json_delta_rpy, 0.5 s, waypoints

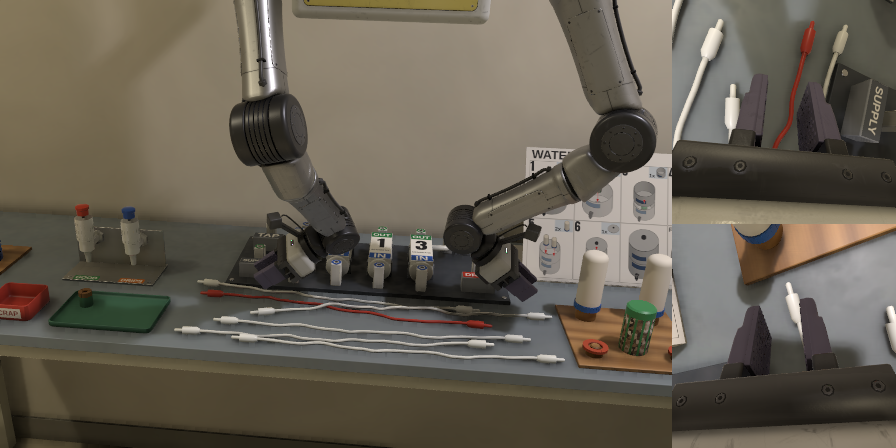R 57 -290 62, 2 -75 -66, -98 10 -15, 28. L 33 225 62, -8 82 -57, 97 19 15, 28. Base. Camera -1172 -33 678, 92 9 -38, 11 -99 2

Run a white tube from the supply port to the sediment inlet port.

{"right": {"position": {"x": -1.2, "y": 0.2, "z": -10.8}, "rotation": {"roll": -8.2, "pitch": 9.2, "yaw": 7.0}}, "left": {"position": {"x": -26.7, "y": -37.0, "z": -11.0}, "rotation": {"roll": 0.6, "pitch": 8.6, "yaw": 6.7}}, "base": {"forward": 0.1, "left": -0.1, "turn_left": 0.0}}
